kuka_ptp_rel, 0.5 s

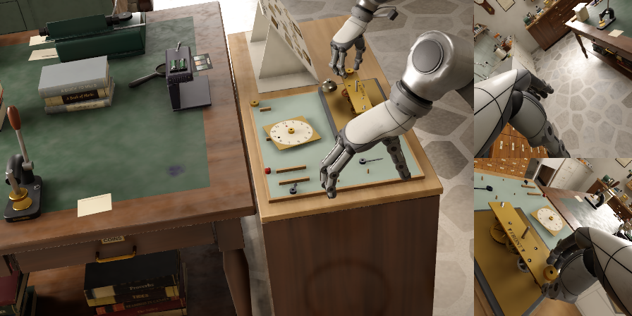R joints -12 74 10 95 94 -57 -34, 470 -651 99, -1 -1 -100, 90 44 -1, 35, tips 14 25 134, 26 76 135, 7 76 135, -11 43 71. L joints 73 66 -42 120 70 -96 65, 633 236 435, 0 0 -100, -100 0 0, 104, tips 9 10 133, 25 -112 135, 6 -113 135, -11 -113 131. Torso joints 734. Base. Camera 837 1111 1172, 0 -80 -60, -99 10 -13

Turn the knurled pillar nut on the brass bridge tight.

R: PTP_REL {A1 24.12, A2 -2.68, A3 -11.64, A4 -22.61, A5 10.21, A6 -35.00, A7 -50.34}
R: GRIP(34.9)
L: PTP_REL {A1 -0.06, A2 0.17, A3 0.13, A4 0.25, A5 0.09, A6 -0.01, A7 0.10}
